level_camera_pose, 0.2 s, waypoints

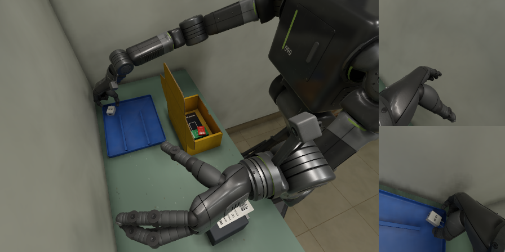R -353 621 631, 0 100 0, -100 0 -6, 35, tips 15 13 124, 15 81 125, 6 43 74, -10 40 66, -21 39 60. L -57 269 121, -93 6 37, 37 0 93, 96, tips 15 12 123, 21 -106 124, 4 -106 125, -13 -107 122, -28 -104 102. Base. Camera 676, 0 77 63, 100 0 0
R412655408500600500400500494035t500500500i500500500m500500500r500500500l500500500 L486567280407506537537500593096t500500500i500500500m500500500r500500500l500500500 B500500500

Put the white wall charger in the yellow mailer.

R412657408500600500400500497027t500505500i500495500
